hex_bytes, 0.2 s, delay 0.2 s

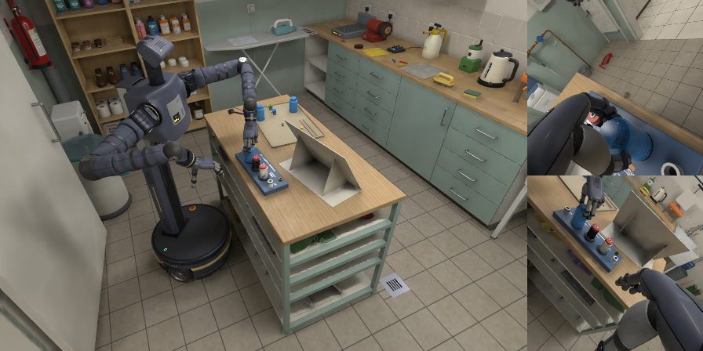R -277 837 1022, 0 100 0, 78 0 63, 96, tips 15 -12 123, 21 106 124, 4 106 125, -13 107 122, -28 104 102. L -127 965 1424, 0 100 -1, 5 1 100, 49, tips 15 -15 124, 23 -79 125, 5 -79 125, -10 -42 57, -22 -42 51. Base. Camera 1930, -3 63 78, 100 5 0

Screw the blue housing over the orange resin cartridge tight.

80080080080080080000080080080080080080080080080080080080080080080080180A80D801811C7DA47800800800800800800800800800800800800800800800800800800
